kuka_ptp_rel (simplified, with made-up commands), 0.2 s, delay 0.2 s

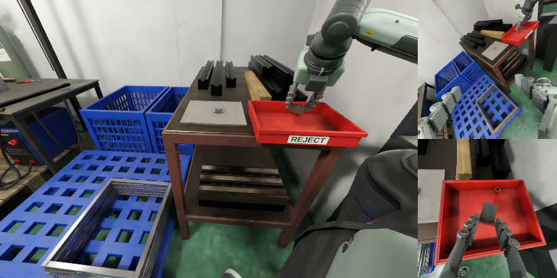R joints 82 118 -54 135 -102 101 76, 304 -552 101, 27 -52 -81, -88 -47 0, 38. L joints 92 52 -31 114 -67 85 -8, 435 96 331, 36 -77 -52, -93 -25 -27, 116. Torso joints 151. Camera 135 -57 280, 63 -54 -56, -65 -76 0

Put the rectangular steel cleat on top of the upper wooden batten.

R: PTP_REL {A1 -2.02, A2 -4.18, A3 0.11, A4 -7.08, A5 -2.66, A6 -3.12, A7 -5.28}
R: GRIP(27.9)
